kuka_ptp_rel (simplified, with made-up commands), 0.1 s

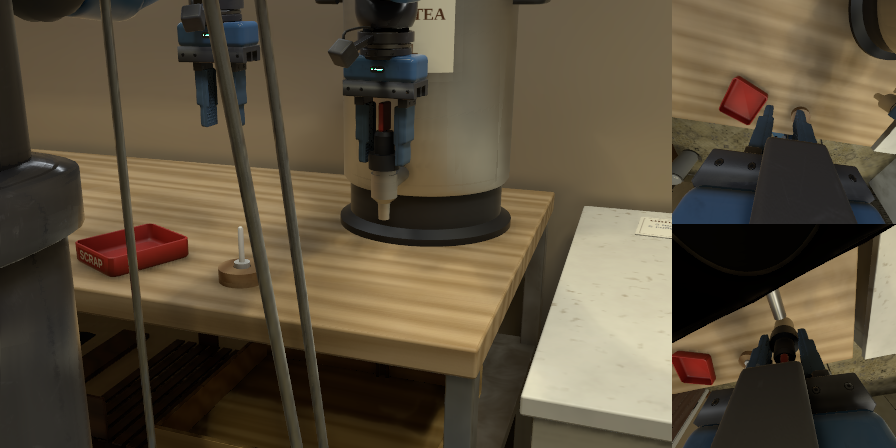R joints -22 35 53 0 -88 28, 592 -5 147, 0 0 -100, -10 -100 0, 39. L joints 0 22 81 0 -103 0, 569 213 185, 0 -1 -100, 0 -100 1, 30. Torso joints 830. Base. Camera -345 -303 357, 89 35 -30, 36 -93 -1

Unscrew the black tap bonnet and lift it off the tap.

R: PTP_REL {A1 0.00, A2 -0.04, A3 0.10, A4 0.00, A5 -0.07, A6 -11.14}
R: GRIP(28.9)
L: PTP_REL {A1 -0.02, A2 -0.04, A3 0.08, A4 -0.01, A5 -0.03, A6 0.02}
